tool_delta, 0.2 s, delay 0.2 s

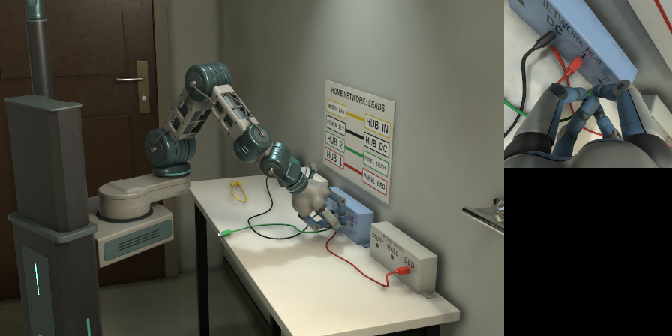R 222 615 1578, 63 75 20, 30 0 -95, 10, tips 0 -16 157, 23 0 157, 0 14 157, 12 0 137. Base. Camera 666, 0 28 96, 100 0 0

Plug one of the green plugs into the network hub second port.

R509502508502502497490t500505497i500500500m500490495r500500500 B500500500
